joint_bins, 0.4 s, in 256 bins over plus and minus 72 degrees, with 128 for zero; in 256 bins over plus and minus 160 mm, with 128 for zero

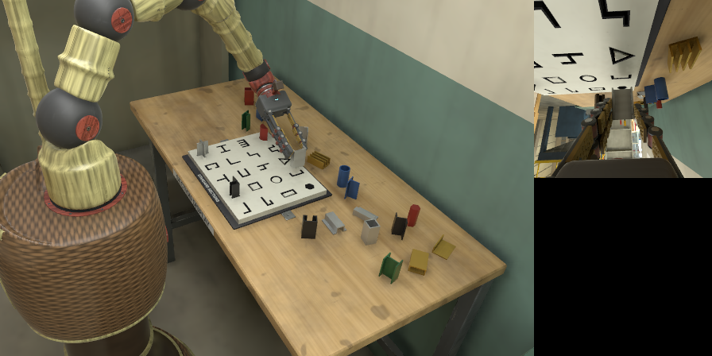R joints -31 33 43 67 -55 79 -33, 610 90 102, 12 -86 -49, 99 13 1, 39. Torso joints 269. Base. Camera 70 -939 876, 32 72 -61, 93 -37 4

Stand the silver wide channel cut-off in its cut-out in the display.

128 130 128 127 128 128 128 57 128 128 128 128
